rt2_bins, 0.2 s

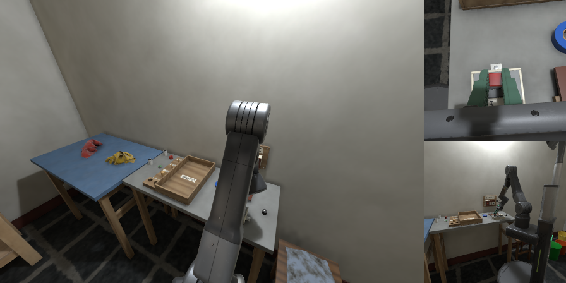R 472 -91 78, 31 58 -76, 88 -48 0, 17. Base. Camera -77 -5 720, 88 -4 -47, -4 -100 0

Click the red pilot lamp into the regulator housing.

0 128 128 124 128 128 128 237 128 128 128
